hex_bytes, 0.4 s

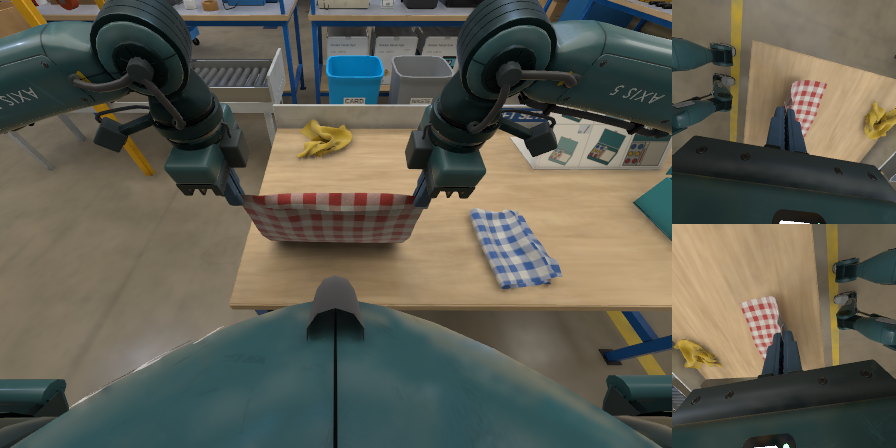R 133 277 274, -1 99 15, -2 15 -99, 2. L -157 277 277, 0 99 15, 0 -15 99, 2. Base. Head 0 52. Camera 544, 0 78 62, 100 0 0

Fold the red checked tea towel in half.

82F8225058B28087E0FEF7C37CA5007617FD7FFFFF800800800800800
